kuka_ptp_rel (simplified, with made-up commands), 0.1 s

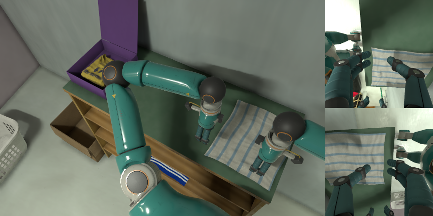R joints 140 52 -70 114 117 -94 -90, 379 -21 973, 0 3 -100, -100 -9 0, 37, tips 0 -28 146, 12 26 147, -12 27 147. L joints 144 83 -79 127 -57 92 82, 371 168 973, 0 -4 -100, 100 8 0, 37, tips 0 28 145, 12 -26 146, -12 -27 147. Torso joints 324. Base. Camera -26 9 1758, 41 37 -83, 60 -80 -6

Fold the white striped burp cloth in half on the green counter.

R: GRIP(37.1)
L: GRIP(37.2)
SET_base({forward 0.0, left -6.6, turn_left -0.03})
